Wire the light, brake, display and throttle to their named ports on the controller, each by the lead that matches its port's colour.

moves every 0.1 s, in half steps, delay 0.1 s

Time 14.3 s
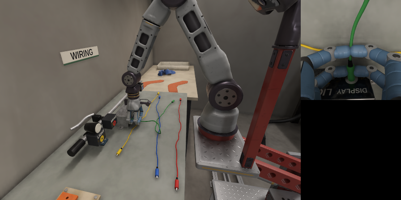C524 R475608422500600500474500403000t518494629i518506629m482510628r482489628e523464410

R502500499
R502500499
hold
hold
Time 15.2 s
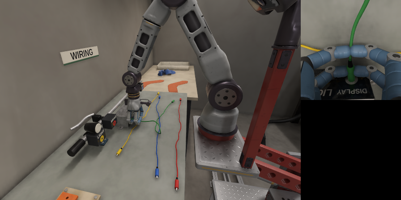C524 R476608422500600500474500403000t518494629i518506629m482510628r482489628e524464410

R498502501t500489502i500513502m500507503r500494502
Rt500490502i500513502m500508502r500493501
Rt500496501i500507501m500505501r500496501
Rt501500500i500501500m500501500r500499500
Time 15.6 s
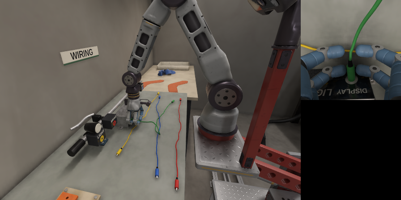C524 R476608422500600500474500403019t518482631i518517631m482517631r482483630e524464410

Rt500501500
Rr500501500
R500498500i500499500
R501496502
R501492502
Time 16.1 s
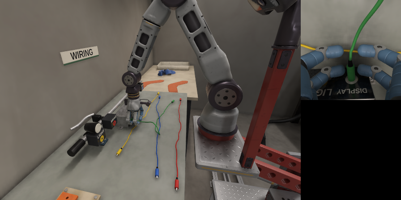C524 R476607422500600500474500403020t518482631i518518631m482518631r482482631e524464410

R500486500
R505472496
R513456496500496500500
R523440486500486500500
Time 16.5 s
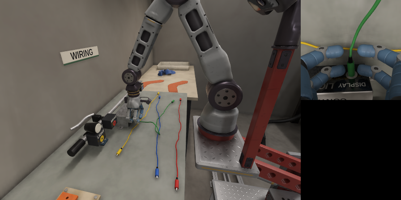C524 R476603422500600500474500403020t518482631i518518631m482518631r482482631e526463410

R529432472500472500500
R533436452500458500500
R534452435500448500500
R532472423500444500500
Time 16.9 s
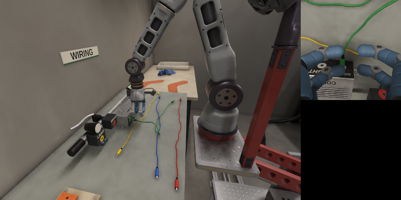C524 R482591416500600500496500400020t518482631i518518631m482518631r482482631e540456404

R528488418499444498500
R525498419499444498500
R521502422497444499500
R522502424498444501500
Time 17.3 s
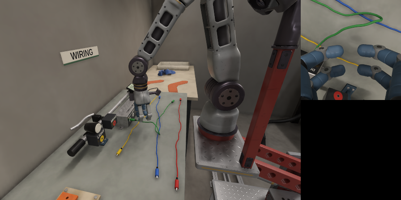C524 R488588399500600501534501406020t518482631i518518631m482518631r482482631e548453398

R520502424498444501500
R519502422500444500500
R518504425499444498500
R519504422497444499500
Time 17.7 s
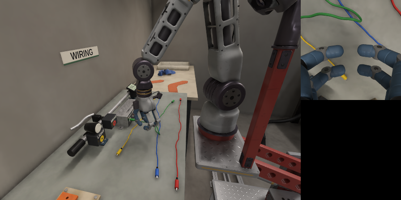C524 R492589384500600501568501426020t518482631i518518631m482518631r482482631e551453394

R521504422498444501500
R522502417498444501500
R521502416498444501500
R520504418497448499500
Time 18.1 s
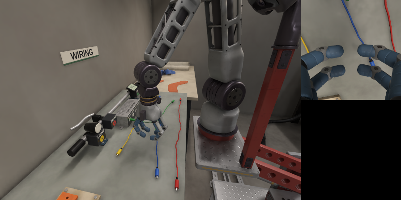C524 R496589367500600501591501458020t518482631i518518631m482518631r482482631e552453389

R519504422499454498500
R518502431499464498500
R515502441498472501500
R510502459498482501500
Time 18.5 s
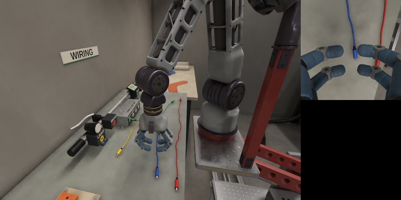C524 R500590352500600501599500487020t518482631i518518631m482518631r482482631e551454383

hold
hold
hold
hold
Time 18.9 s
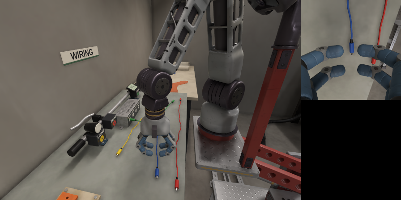C524 R501590348500600500600500492020t518482631i518518631m482518631r482482631e551454381

hold
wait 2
R501516504t500499500i500501500m500501500r500498500
R502536506
R502556506r500499500
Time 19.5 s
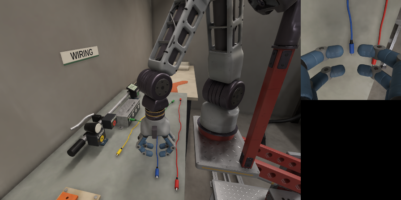C524 R501592349500600500600500492020t518482631i518518631m482518631r482482631e550454381

R503564503
R503568503
R503564503
R501554504
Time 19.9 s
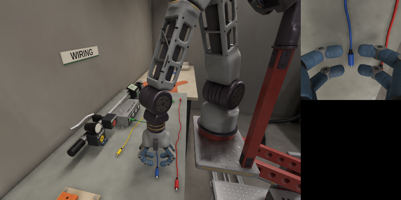C524 R501605349500600500600500492021t518481631i518519631m482519631r482481631e541458375

R501544502
R501532502
R500522500
R500510500
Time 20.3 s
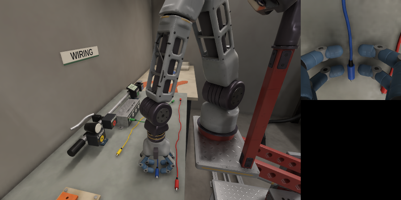C524 R502613350500600500600500492021t518481631i518519631m482519631r482481631e532463370

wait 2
Rt500503500i500497500m500497500r500503500
Rt500505500i500495500m500495500r500504500
R500504500r500504500
Rt500503501i500496501m500496501r500504501
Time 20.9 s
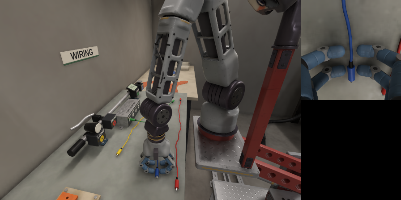C524 R501614350500600500600500492014t518485630i518515630m482516630r482484630e532463369

Rt500502501i500496501m500496501r500504501
Rt500502501i500496501m500496501r500504501
Rt500503500i500495500m500501500r500499500
Rt500504500i500495500m500501500r500499500
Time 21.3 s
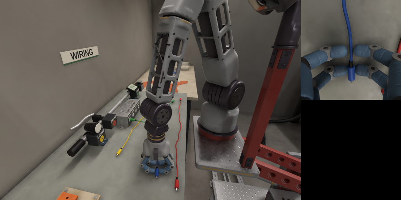C524 R501614350500600500600500492007t518488631i518511631m482513631r482487631e532463369

Rt500504500i500495500
Rt500503500i500495500
Rt500503500i500495500
Rt500504500i500495500
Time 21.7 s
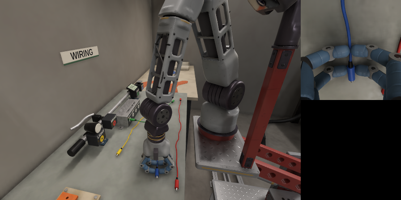C524 R501614350500600500600500492000t518491631i518508631m482514630r482486630e532463369

Rt500503498i500493496m500494497r500506497
Rt500513490i500480485m500480487r500520487
Rt500520483i500470473m500470476r500530476
Rt500522481i500468469m500469473r500532473
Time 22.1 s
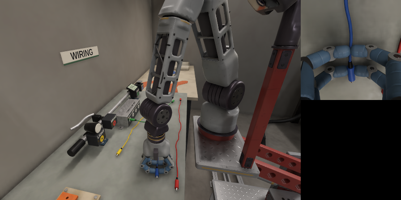C524 R501614350500600500600500492000t518493629i518506629m482511629r482488629e532463369

R500496500i500468470r500531474
R500484500t501519484i500471473m500469475r500531475
R500466500500504500500
R500450500500514500500
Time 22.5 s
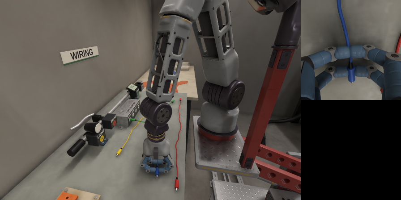C524 R502612350500600500600500492000t518494629i518505629m482511628r482489628e532463370

R501440502500526500500t500521482i500469470
R499434504500540500500i500468469
R500434513500550500500
R498438521500556500500t501522481
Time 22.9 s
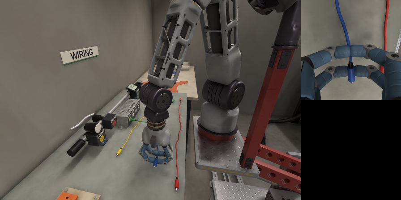C524 R501600350500600500596500471000t518494630i518505630m482511628r482489628e542457376

R498446532500558500500
R499456542500558500500
R499468551500558500500
R499480555502558499500t499522481
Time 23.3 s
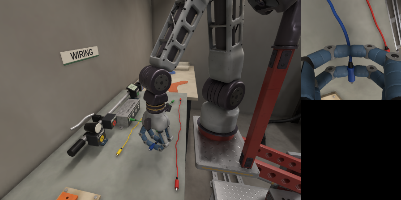C524 R501589358499600499577500436000t519494630i518505630m482510628r482489628e553453385

R497490558501558497500
R497496558502558499500
R496498560500558500500
R496500560500558500500
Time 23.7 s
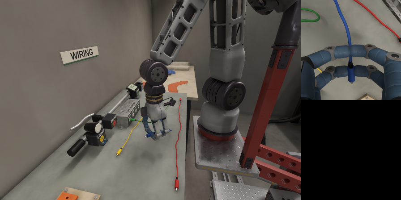C524 R501587369500600500545500411000t518493630i518505630m482510628r482489628e557452390

R497502564502558499500
R497500564502558499500
R497500570502558499500
R497500576500558500500
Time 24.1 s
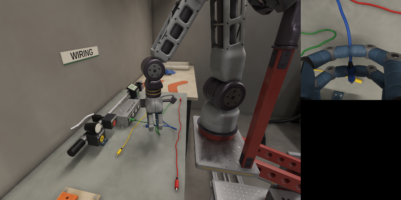C524 R500587382500600499506499400000t518493630i518505630m482510628r482489628e559451394

R495500590502548499500
R495500609503530501500
R493500624503514501500
R494500634
